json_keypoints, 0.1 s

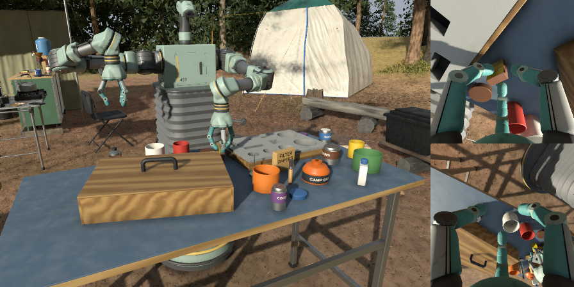R 303 -385 239, 0 0 -100, 0 100 0, 60, tips 0 -38 146, 33 19 147, -33 19 147. L 528 -18 58, 0 0 -100, 97 -26 0, 33, tips 0 25 147, 21 -12 146, -21 -12 146. Base. Camera 1594 -468 462, -88 35 -32, 37 93 -2
{"right": {"points": [303.6, -385.3, 358.5, 303.1, -425.0, 238.4, 303.3, -345.0, 238.6], "thumb": [0.0, -38.0, 146.2], "index": [32.7, 18.8, 146.8], "middle": [-33.2, 19.1, 146.9]}, "left": {"points": [527.8, -17.5, 178.5, 553.5, -24.7, 58.5, 502.4, -10.9, 58.4], "thumb": [0.0, 24.7, 146.9], "index": [21.0, -12.3, 146.1], "middle": [-21.0, -12.3, 146.1]}, "base": [0.0, 0.0, 0.000]}

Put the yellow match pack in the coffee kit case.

{"right": {"points": [303.3, -385.2, 358.6, 303.0, -424.9, 238.5, 303.1, -345.1, 238.6], "thumb": [0.0, -38.2, 146.3], "index": [33.1, 18.9, 146.1], "middle": [-33.1, 18.6, 146.1]}, "left": {"points": [527.3, -17.2, 173.9, 553.2, -24.5, 54.0, 501.9, -10.6, 53.9], "thumb": [0.0, 24.6, 146.9], "index": [21.3, -12.6, 146.2], "middle": [-21.3, -12.5, 146.2]}}
